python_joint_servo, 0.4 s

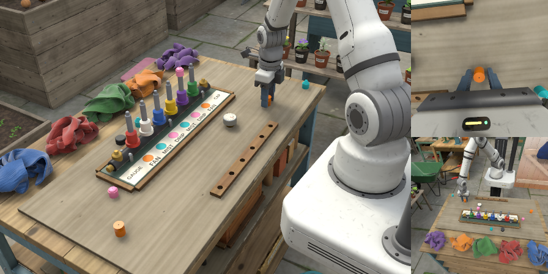R joints 32 39 115 0 27 -39, 465 -254 28, 0 0 -100, 12 -99 0, 36. Torso joints 537. Base. Camera -104 746 752, 51 -61 -61, -78 -62 -4
arm.servo_j([0.560, 0.677, 2.002, -0.001, 0.465, -0.674])
arm.gripper.move(0.036)
torso.move(0.537)
base.move(0.000, 0.000, 0.000)

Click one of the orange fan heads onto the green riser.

arm.servo_j([0.560, 0.678, 2.002, -0.002, 0.465, -0.674])
arm.gripper.move(0.000)
